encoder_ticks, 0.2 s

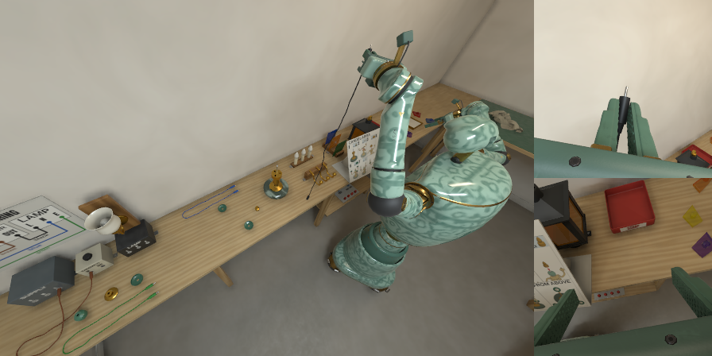R joints -41 58 83 120 119 -103 31, 337 -555 306, 64 1 -77, 1 -100 -1, 110. L joints 3 124 62 83 144 -55 5, 429 291 828, 85 -53 3, -51 -83 -24, 12. Torso joints 319. Base. Camera 46 922 1048, 53 -34 -78, -55 -84 -1
1582,2713,2987,3417,3400,876,2402,110,2077,3454,2758,2995,3684,1423,2101,12,319,0,0,2048

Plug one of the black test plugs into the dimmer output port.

1582,2713,2988,3417,3400,876,2402,110,2077,3453,2758,2995,3685,1422,2100,0,319,0,1,2048
